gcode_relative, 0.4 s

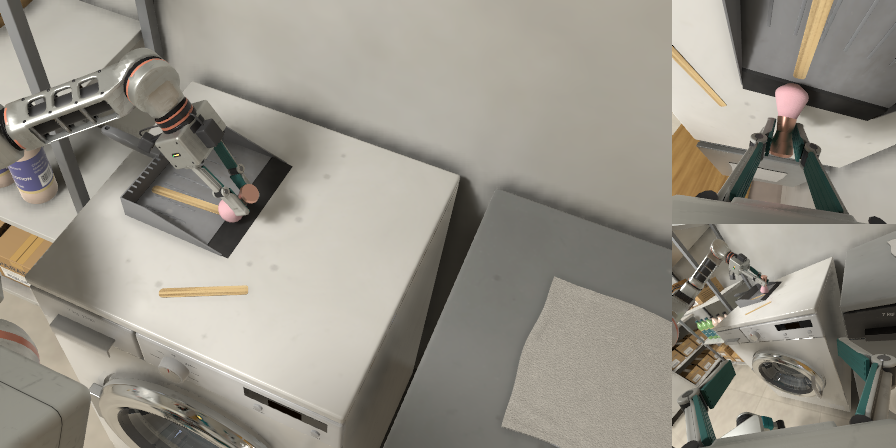R 470 -60 917, 22 93 -31, 92 -30 -24, 144. L 586 535 923, 42 -39 -82, 67 74 0, 27. Camera 413 -298 1952, 24 56 -79, 94 -35 3

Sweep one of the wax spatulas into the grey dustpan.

T1 G91 G1 X0.0 Y0.2 Z0.0 A0.0 B0.0 C0.0 S144.0
T2 G91 G1 X-1.3 Y0.7 Z5.5 A0.0 B0.0 C0.0 S0.0
